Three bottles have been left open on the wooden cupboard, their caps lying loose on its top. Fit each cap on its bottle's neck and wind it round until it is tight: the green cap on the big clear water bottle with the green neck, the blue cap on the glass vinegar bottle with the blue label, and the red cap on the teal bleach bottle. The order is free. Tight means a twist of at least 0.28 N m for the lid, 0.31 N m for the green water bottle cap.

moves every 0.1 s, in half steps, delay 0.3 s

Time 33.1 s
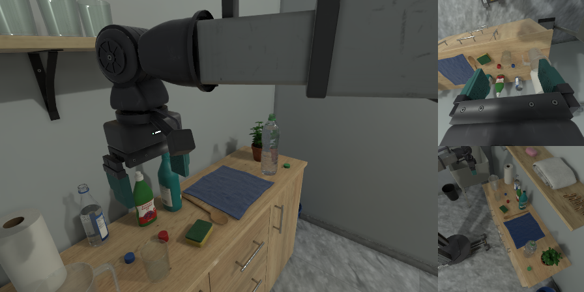C523 R473548324500600500437500423094e497500315

hold
R500504500
R500518500e500518500
R500534500e500534500
R500552500e500546500
R500564500e500550500
R500566500e500552500
R500564500e500552500
R500566500e500552500
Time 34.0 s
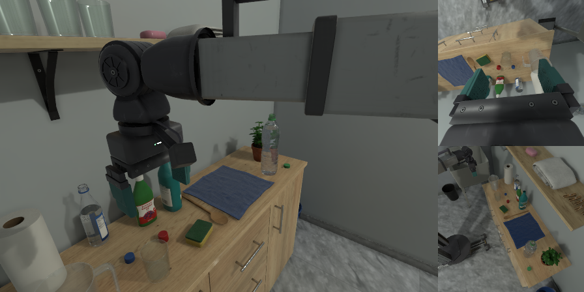C523 R473555324500600500437500423094e497507315

R500564500e500552500
R500556500e500550500
R500540500e500540500
hold
hold
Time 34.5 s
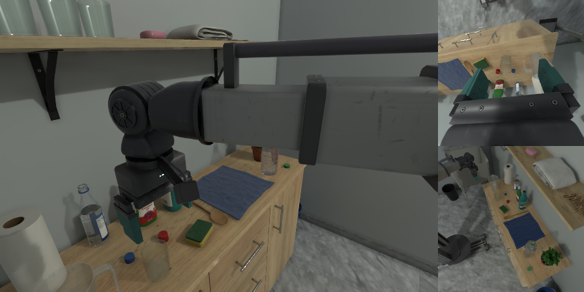C523 R473567324500600500437500423094e497520315

hold
hold
hold
B503500500
B513500500
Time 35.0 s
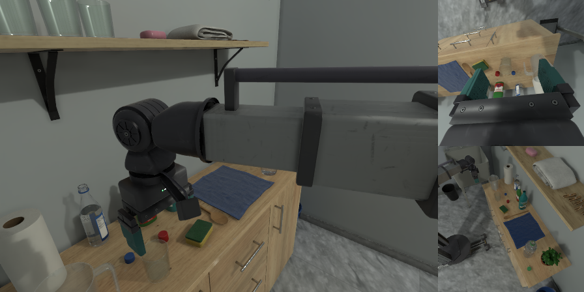C523 R473571324500600500437500423094e497522315

B528500500
B543500500
B554500500
R497502501 B560500500
B560500500
B554500501
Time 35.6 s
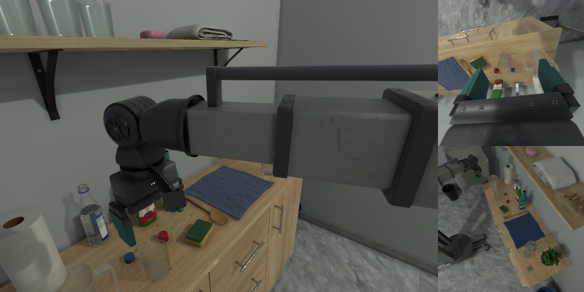C523 R464571332500600500437500423094e485522326

B544500501
B530500500
B515500500
hold
hold
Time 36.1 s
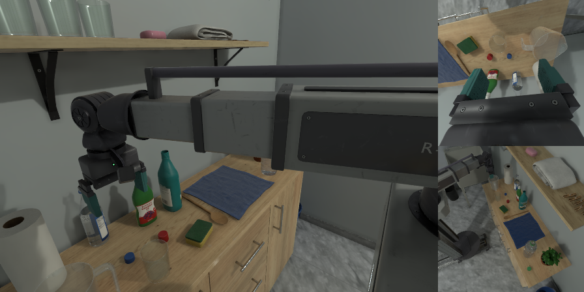C523 R442571349500600500437500423094e465522342

hold
hold
hold
hold
R496500507503482504497
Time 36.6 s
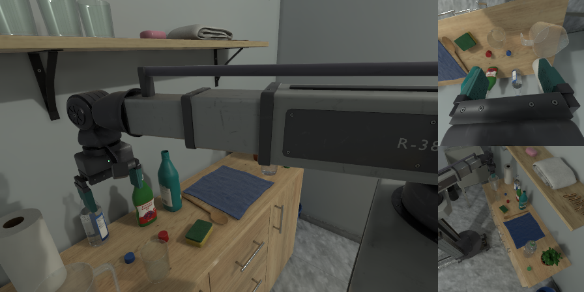C523 R441571350500600500437500423094e464522342

R491500513503460508493
R486500520506438510500
R485498522508424511489
R484498523511416510500
R484498523512414508497
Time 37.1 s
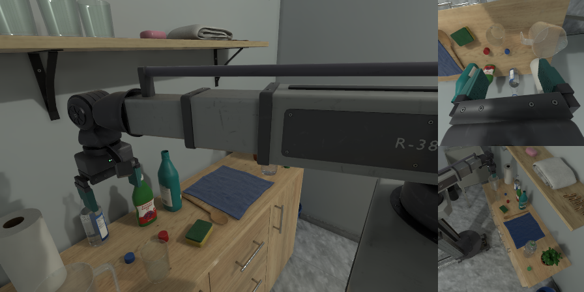C523 R439571352497600501450499413091e465522343

R485498522513414506500
R485498522513414504496
R485498522514414503500
R485498522515414501497
R485500522514412498500
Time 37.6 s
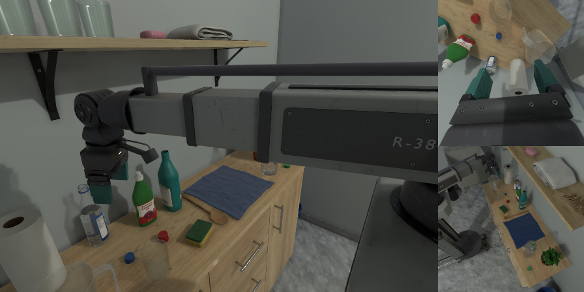C523 R436571357488599504515506401076e465522346

R485500522515412496496
R484500523513414495500
R483500525513414493497
R483500525511414492500
R482502527512414490496
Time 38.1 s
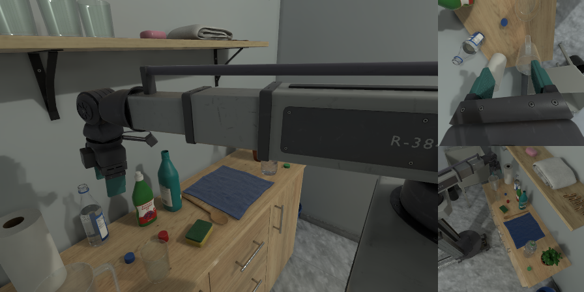C523 R432571362485599506576515437069e462522350

R482502527510414489500
R481502529506414487496
R481502529504414487500
R480502530503414486496
R480502530500414487500
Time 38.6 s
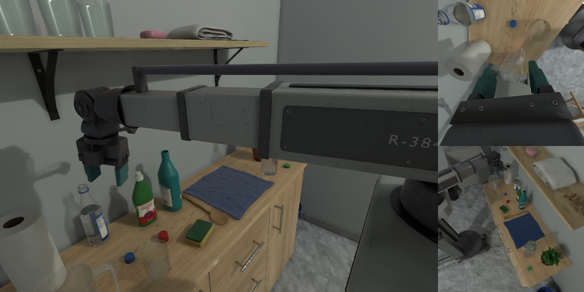C523 R428571368489599505599511503058e455522357

R481502529497418487500
R485500522498436490500
R490500515499456493500
R496500507499478497500
hold
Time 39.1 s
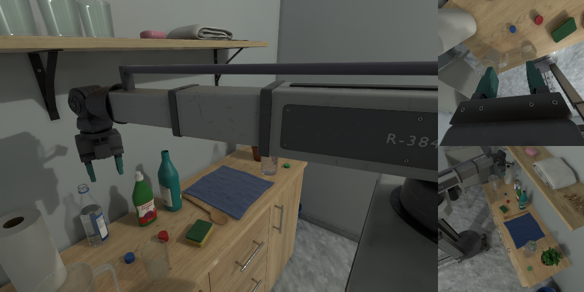C523 R423571375498600500575501566054e446522365

hold
hold
hold
R500504500
R500512500e498512499
R500522500e498522499
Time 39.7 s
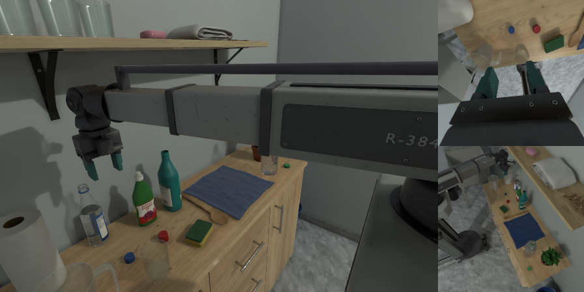C523 R423571377500600500565500576054e445522366

R500532500e498532499
R500540500e498540499
R500550500e498546499
R500558500e498550499
R500566500e497552501
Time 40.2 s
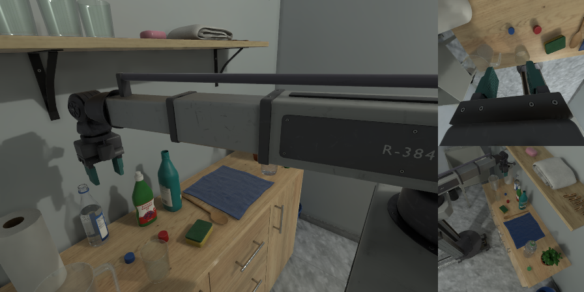C523 R423577377500600500565500576054e445528366

R500566500e497552501
R500564500e497552501
R500564500e497550501
R500564500e498550499
R500564500e497552501
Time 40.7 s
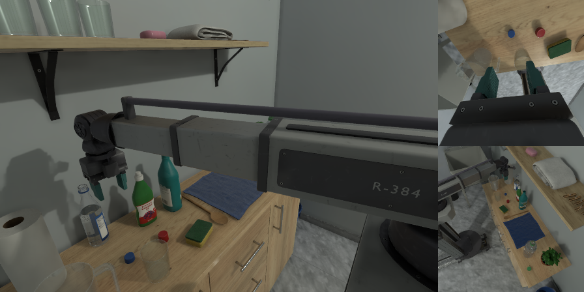C523 R423589377500600500565500576054e445540366

R500566500e497552501
R500566500e497552501
R500566500e497550501
R500564500e497552501
R500562500e497550501
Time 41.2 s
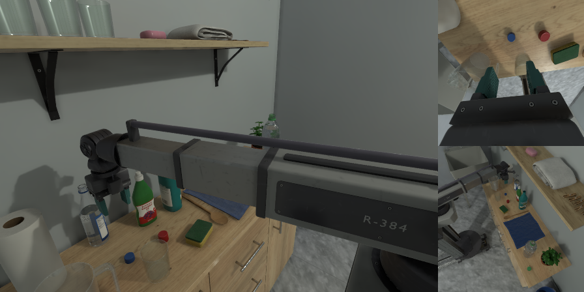C523 R423601377500600500565500576054e445553366

R500562500e497550501
R500566500e497550501
R499566502e497552501
R499564502e497552501
R500566500e498552499
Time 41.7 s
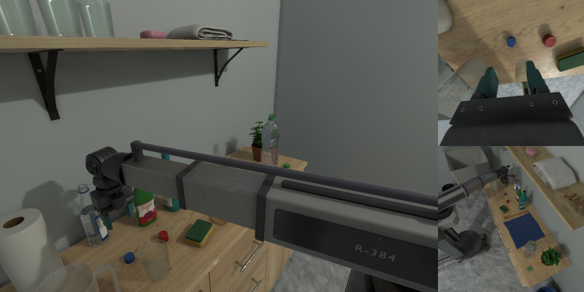C523 R423614377500600500565500576054e445565366

R500564500e500552500
R500564500e498552499
R500564500e500550500
R500564500e500552500
R500564500e498552499
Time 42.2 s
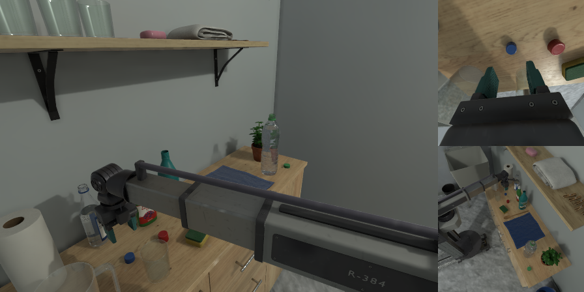C523 R423626377500600500565500576054e445578366

R500564500e498550499
R500560500e500550500
R500552500e500550500
R500542500e500542500
R500526500e500526500
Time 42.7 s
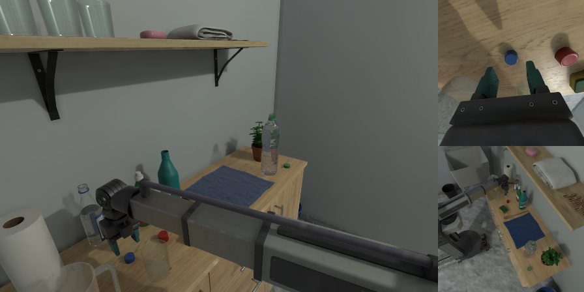C523 R423639377500600500565500576054e445590366

R500512500e498512499
hold
R500500500
hold
hold
